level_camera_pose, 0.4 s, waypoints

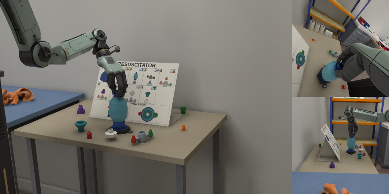R -141 388 1586, 0 100 0, 55 0 -83, 27, tips 19 33 148, 32 79 150, 9 79 149, -13 51 67. Base. Camera 1328, -1 25 97, 100 4 0
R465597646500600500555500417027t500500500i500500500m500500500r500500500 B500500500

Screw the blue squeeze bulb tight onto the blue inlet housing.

R465597646500600500555500417032t501496500i500504500m500504500
